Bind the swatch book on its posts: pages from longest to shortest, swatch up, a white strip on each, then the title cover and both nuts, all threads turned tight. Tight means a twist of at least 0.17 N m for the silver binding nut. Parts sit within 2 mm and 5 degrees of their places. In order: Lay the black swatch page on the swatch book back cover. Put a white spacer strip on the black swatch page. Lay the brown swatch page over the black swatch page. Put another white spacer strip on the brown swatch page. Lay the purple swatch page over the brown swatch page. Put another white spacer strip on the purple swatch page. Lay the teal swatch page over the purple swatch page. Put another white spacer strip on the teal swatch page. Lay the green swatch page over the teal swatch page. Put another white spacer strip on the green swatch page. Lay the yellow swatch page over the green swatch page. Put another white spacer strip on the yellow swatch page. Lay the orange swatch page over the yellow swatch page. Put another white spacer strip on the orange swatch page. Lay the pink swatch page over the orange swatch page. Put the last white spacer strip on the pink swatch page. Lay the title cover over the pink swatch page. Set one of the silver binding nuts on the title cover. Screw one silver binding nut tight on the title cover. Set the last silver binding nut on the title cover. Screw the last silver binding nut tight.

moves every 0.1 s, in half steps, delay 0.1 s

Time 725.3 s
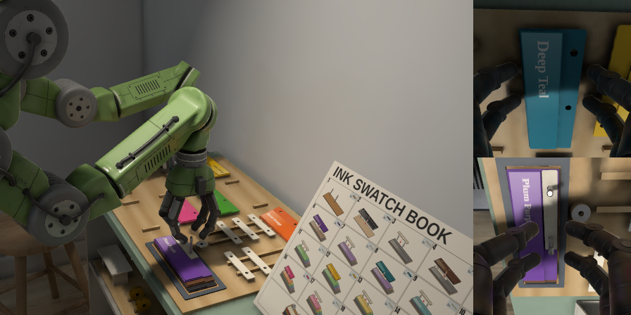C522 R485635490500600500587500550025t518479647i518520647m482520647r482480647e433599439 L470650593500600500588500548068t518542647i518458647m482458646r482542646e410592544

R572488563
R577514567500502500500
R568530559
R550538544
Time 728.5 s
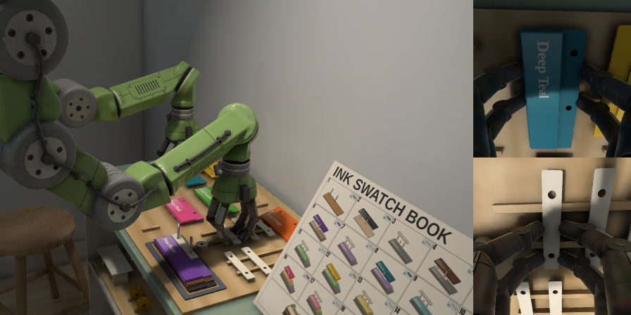C522 R505650507500600500588500548011t518487646i518514646m482512646r482485646e450604455 L470650593500600500588500548053t518534646i518465646m482465646r482534646e410592544

R498488498t500522488i500468482m500470483r500531483 L498488498m500521495
R498476494t500524487i500465479m500466480r500533481 L498476492
R503464478t500525486i500464477m500465478r500534479 L501466474
R506460456 L502464450
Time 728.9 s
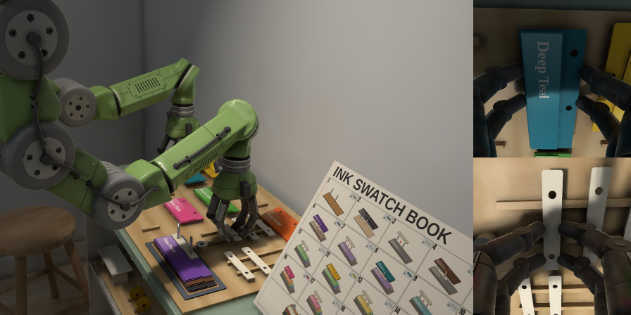C522 R505646506500600500588499548010t519487646i518514646m482512645r482486646e450603455 L470646591501600500588500548052t518534646i518465646m482465646r482534646e409591543

R511466428 L505474422
R516476407 L506490398
R518482395 L506498386500500502500
R518486397 L506498388
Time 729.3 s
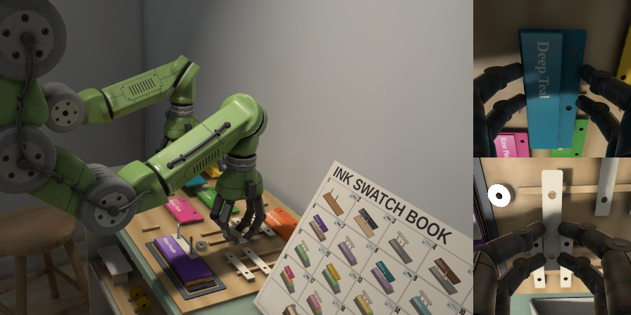C522 R508641489501600501588499548010t519487646i518513646m482512645r482486645e447602447 L471643572500600501588499548052t518534646i518465646m482465646r482534646e405593533

R515488415 L508490390
R513490434 L508482390
R508494456 L506472392
R503498472 L506466394
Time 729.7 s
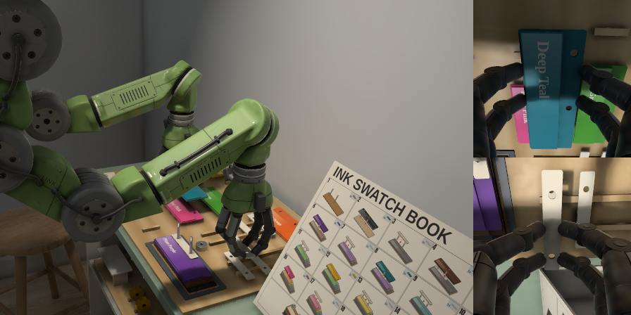C522 R511639474500600501588499548010t519487646i518513646m482512645r482486645e445601441 L473640549500600501588499548052t518534646i518465646m482465646r482534646e401593526

R500498488 L506464394
L508470392
L508482390
L506492388
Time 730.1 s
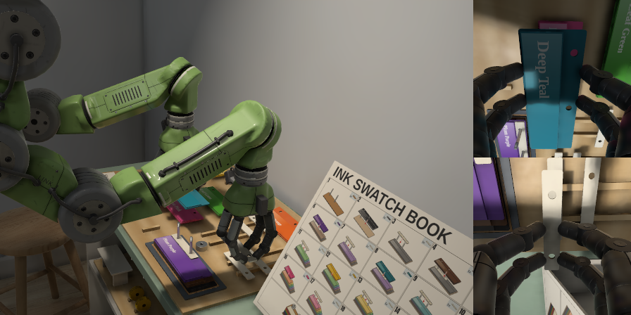C522 R511639473500600500588500548010t519487646i518513646m482512645r482486645e445601441 L474634527500600501588499548052t518534646i518465646m482465646r482534646e400592520

L506498388
L506500388
L508498390
L506500396
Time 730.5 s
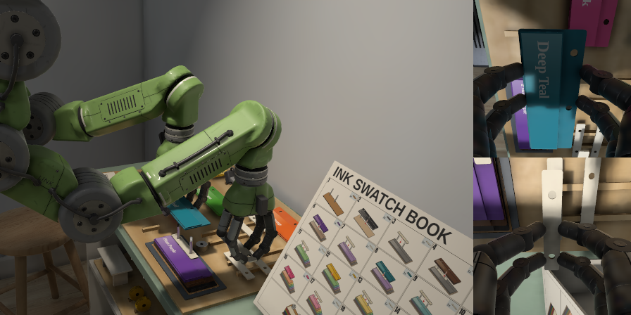C522 R511639473500600500588500548010t519487646i518513646m482512645r482486645e445601441 L476634504500600501588500548052t518534646i518465646m482465646r482534646e403593515

L506502410
L503508432
R498498500 L502512460
L501512482
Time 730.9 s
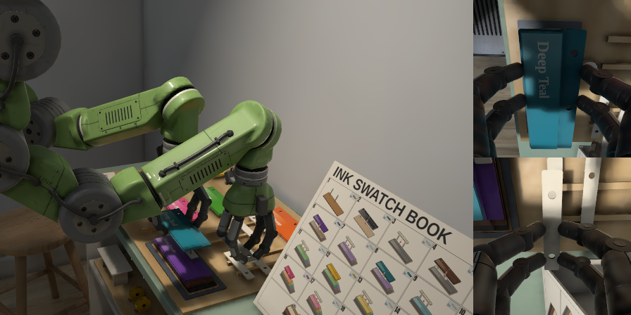C522 R511639472500600500588500548010t519487646i518513646m482512645r482486645e445601441 L477636489499600501588500548052t518534646i518465646m482465646r482534646e406594510

L498508496
Rr500534481 L498502500
hold
hold
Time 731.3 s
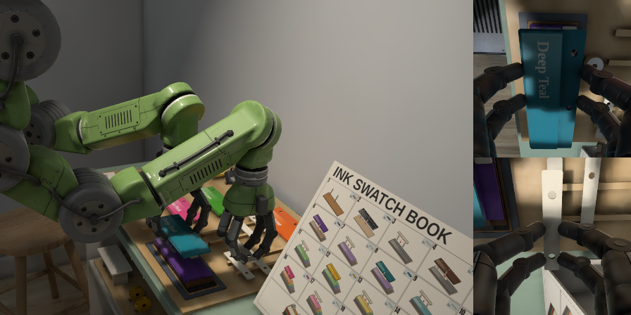C522 R511639472500600500588500548010t519487646i518513646m482512645r482486645e445601441 L477637489500600500588500548052t518534646i518465646m482465646r482534646e406595510

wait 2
L496500502
hold
R496498502
Re498486500 Le502502500
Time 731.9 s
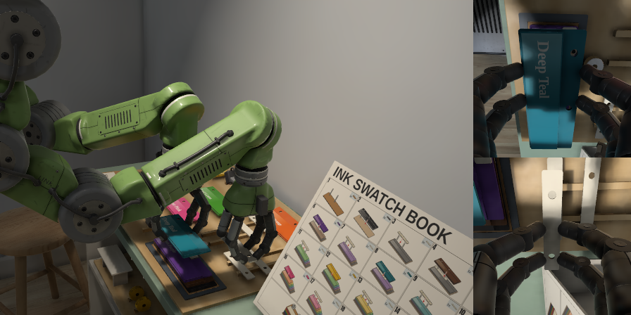C522 R511639473500600500588500548010t519487646i518513646m482512645r482486645e445601441 L477637489500600500588500548052t518534646i518465646m482465646r482534646e406595510

R498498500
hold
L498502502
L500502502
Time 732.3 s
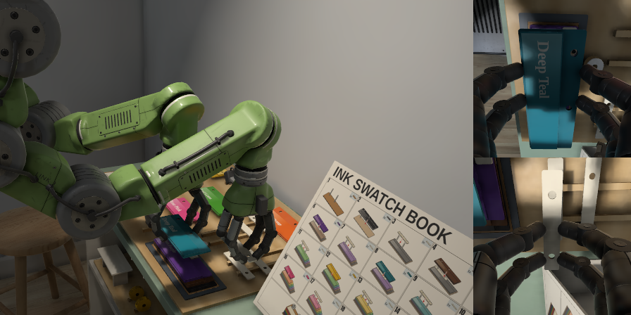C522 R511639473500600500588500548010t519487646i518513646m482512645r482486645e445599441 L477637489500600500588500548052t518534646i518465646m482465646r482534646e406595510

L500504502
L498504500
L498504500500502498500
L498504500
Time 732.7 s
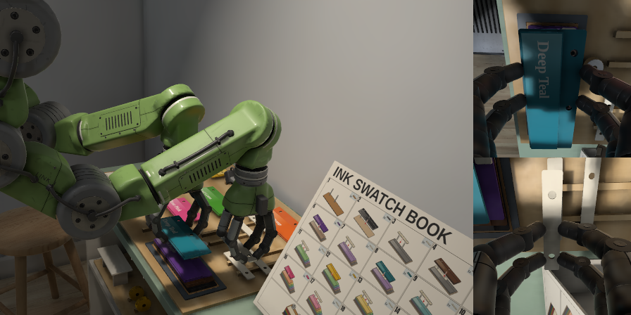C522 R511638473500600500588500548010t519487646i518513646m482512645r482486645e445599441 L477638489500600500588500548052t518534646i518465646m482465646r482534646e405596511

hold
L498500500
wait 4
L496500498
L496502498
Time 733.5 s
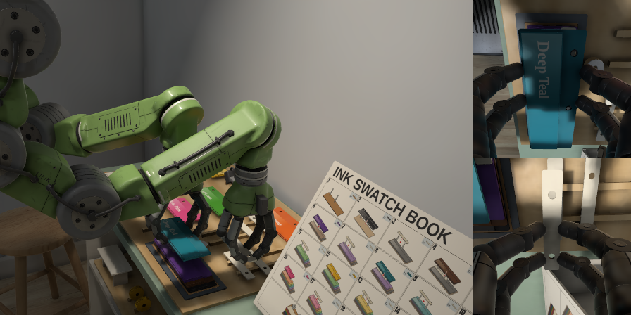C522 R511638473500600500588500548010t519487646i518513646m482512645r482486645e445599441 L477639489500600500588499547052t518534646i518465646m482465646r482534646e405596511

L498506500
L498510500
L498516500
L498522500
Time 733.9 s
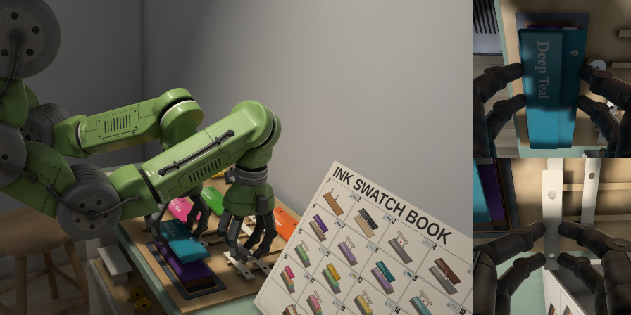C522 R511638473500600500588500548010t519487646i518513646m482512645r482486645e445599441 L477641489500600500588500548052t518534646i518465646m482465646r482534646e405597511

L498526500
L498524502
L498520500
L498514500
